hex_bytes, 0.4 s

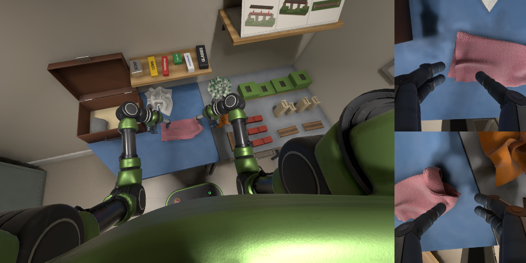R 50 793 407, -18 98 2, 98 19 -8, 46, tips 0 -32 145, 12 31 147, -12 31 147. L -195 794 376, 12 99 4, 96 -12 27, 49, tips 0 34 146, 12 -32 146, -12 -32 147. Base. Camera 869, 0 91 41, 100 0 0

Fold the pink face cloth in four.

8238197F082A7EF7A5A2780080080080080080080080080080B7F67F37EC7F47FD9C0800800800800800800800800800800800800
